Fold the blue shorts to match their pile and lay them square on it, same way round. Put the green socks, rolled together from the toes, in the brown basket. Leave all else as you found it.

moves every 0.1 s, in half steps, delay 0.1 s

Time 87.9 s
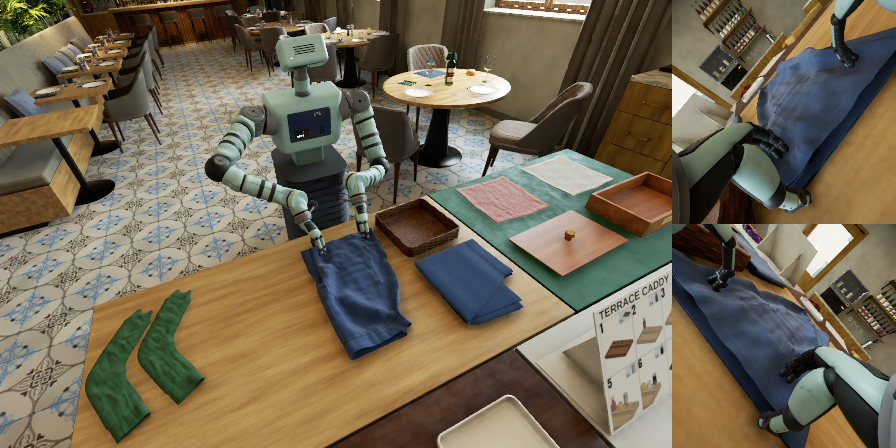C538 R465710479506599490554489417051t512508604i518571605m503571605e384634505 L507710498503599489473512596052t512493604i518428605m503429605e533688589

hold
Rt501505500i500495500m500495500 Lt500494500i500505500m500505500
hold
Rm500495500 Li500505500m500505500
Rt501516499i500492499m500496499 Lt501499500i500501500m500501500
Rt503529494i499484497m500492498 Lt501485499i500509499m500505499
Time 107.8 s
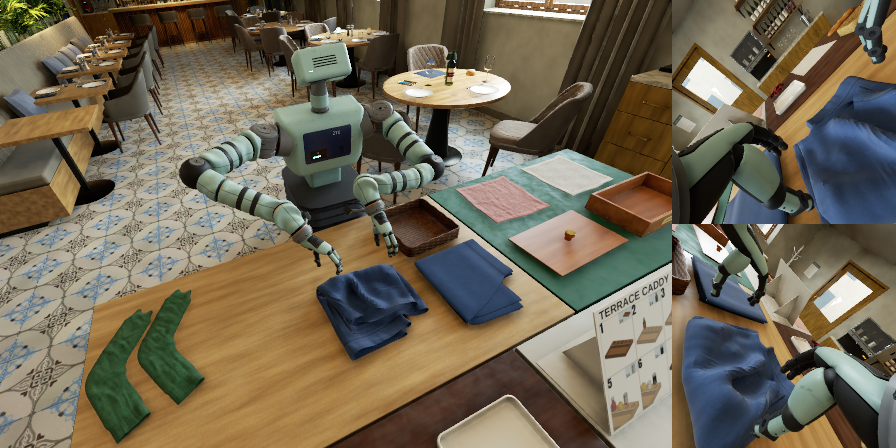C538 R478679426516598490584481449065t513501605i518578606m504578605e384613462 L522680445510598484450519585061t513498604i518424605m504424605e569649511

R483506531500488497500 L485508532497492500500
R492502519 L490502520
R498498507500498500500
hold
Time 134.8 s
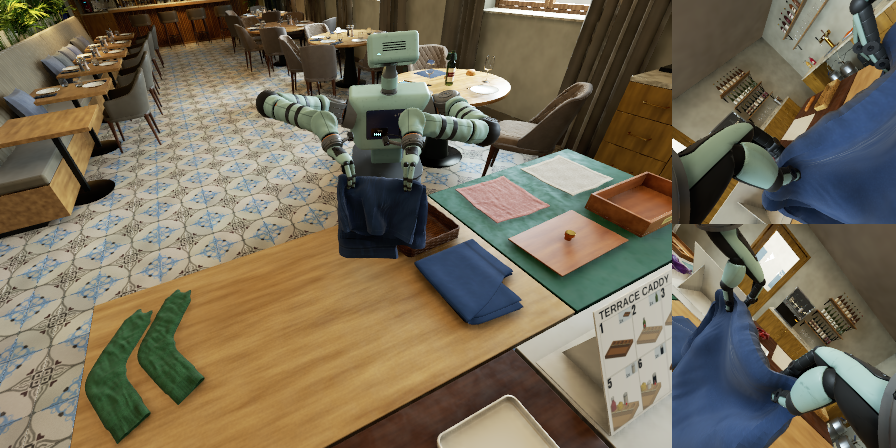C538 R497628458512594468534466412002t512536603i519549606m504551605e430593544 L539628451496593463509537592003t514469605i518454606m508453605e611616512

hold
hold
hold
hold
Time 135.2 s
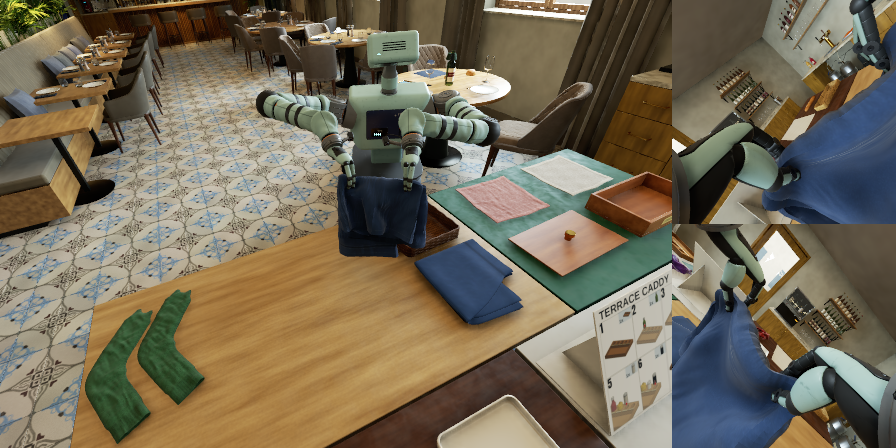C538 R497628458512594468534466412002t512536603i519549606m504551605e430593544 L539628451496593463509537592003t514469605i518454606m508453605e611616512

hold
hold
hold
hold
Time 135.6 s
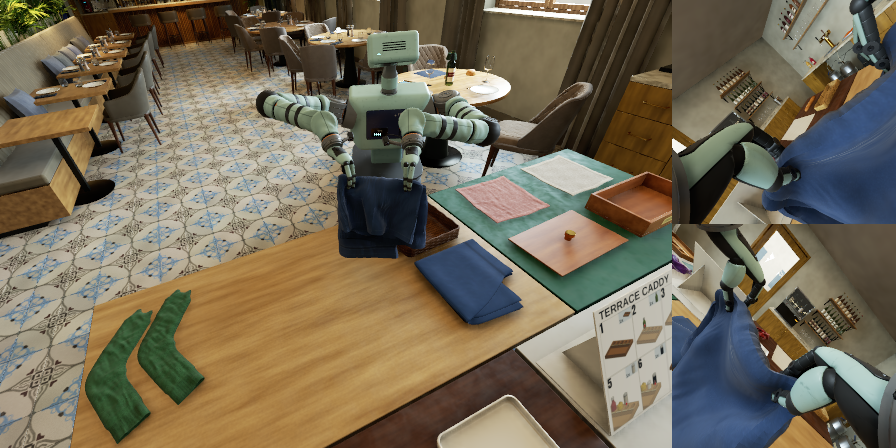C538 R497628458512594468534466412002t512536603i519549606m504551605e430593544 L539628451496593463509537592003t514469605i518454606m508453605e611616512

hold
hold
hold
hold
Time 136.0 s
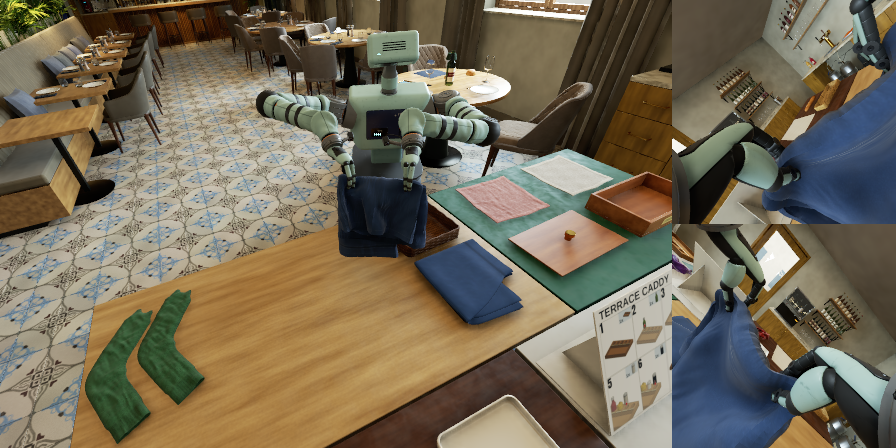C538 R497628458512594468534466412002t512536603i519549606m504551605e430593544 L539628451496593463509537592003t514469605i518454606m508453605e611616512

hold
hold
hold
hold
hold
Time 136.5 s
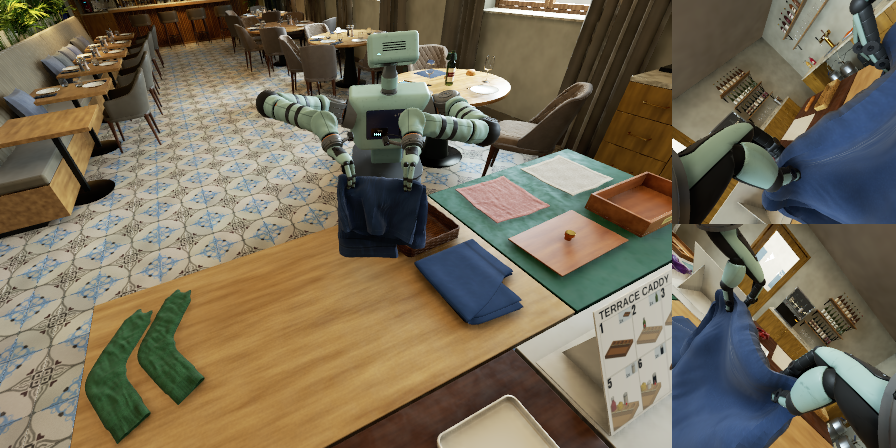C538 R497628458512594468534466412002t512536603i519549606m504551605e430593544 L539628451496593463509537592003t514469605i518454606m508453605e611616512

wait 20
R514496505502502499500 L513496500500502497500
R528496506502504496500 L525496496500504497500
R535494506502504496500 L532496493500506497500
R538494506502504496500 L535496490501508494500
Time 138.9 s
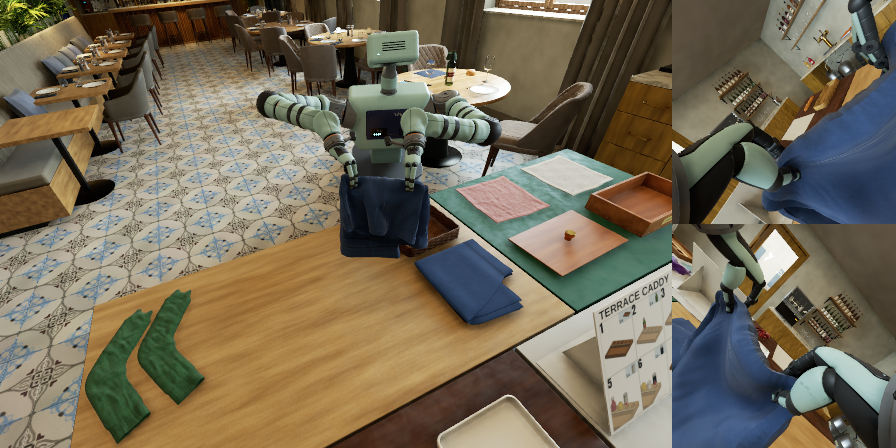C538 R500628459514594469532466412002t512536603i519549606m504551605e431593543 L541628450497593463511537592003t514469605i518454606m508453605e613616512

R539496508502504493500 L535494490501508494500
R540496509502504493500 L535494490501506494500
R542496508502504493500 L538496491501506494500
R545496508502504493500 L539496492501508494500
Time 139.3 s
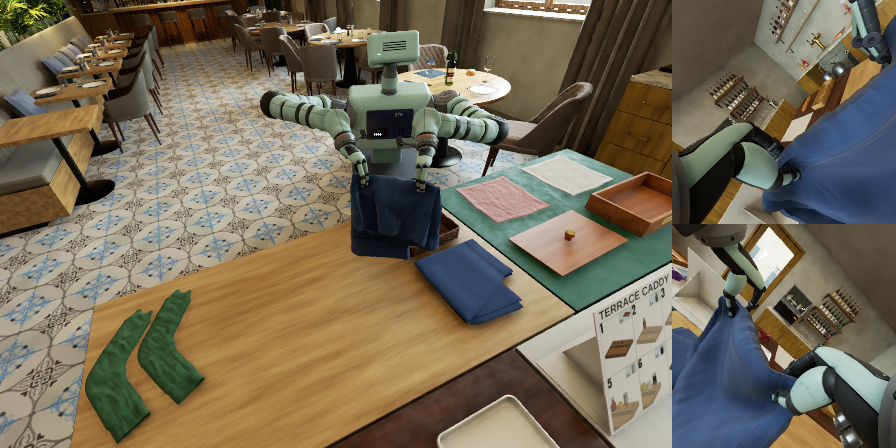C538 R509628460517594470528467410002t512536603i519549606m504551605e436592538 L549628447499593464519535592003t514469605i518454606m508453605e621617514

R546496507502506493500 L541496491502510493500
R549496508504506492500 L543494490501508492500
R552494508504506492500 L544496488501508492500
R553494509504506492500 L544496488502510493500
